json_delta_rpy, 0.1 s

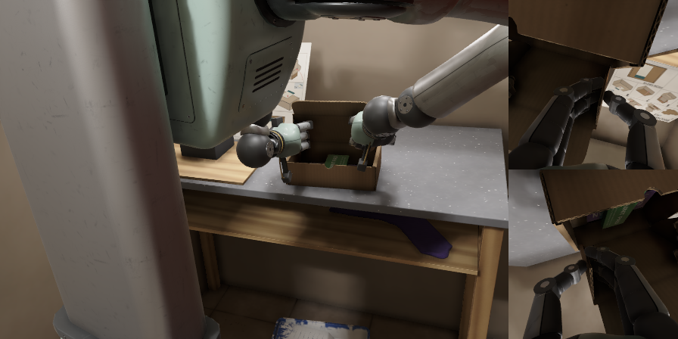R 601 -27 116, 71 43 -55, -36 90 25, 0, tips 0 -18 143, 23 -3 145, 0 -2 145, -23 12 144. L 559 131 117, 96 10 -25, -15 97 -18, 0, tips 0 23 144, 23 7 144, 0 6 144, -23 -12 145. Base. Camera -403 -446 594, 71 54 -45, 56 -82 -9

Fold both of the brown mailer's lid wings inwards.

{"right": {"position": {"x": -0.3, "y": -0.6, "z": 0.1}, "rotation": {"roll": -0.4, "pitch": -0.1, "yaw": -0.1}, "thumb": {"thumb_x": 0.0, "thumb_y": -4.0, "thumb_z": 1.8}, "index": {"index_x": 0.0, "index_y": 1.3, "index_z": 0.6}, "middle": {"middle_x": 0.0, "middle_y": 2.0, "middle_z": 1.0}}, "left": {"rotation": {"roll": 0.2, "pitch": 0.0, "yaw": -0.3}}}
